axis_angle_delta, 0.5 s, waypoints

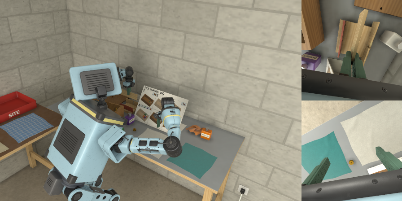R 411 -329 193, 0 0 -100, 1 100 0, 110. L 607 268 168, 0 0 -100, 98 20 0, 6. Base. Camera -644 -1161 1137, 64 60 -48, 70 -71 6

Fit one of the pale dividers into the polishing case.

left position: -8.8 -0.2 1.7; rotation: 0.00 -0.01 1.00 31.9; gripper: 0.0
base: 0.0 0.0 0.0
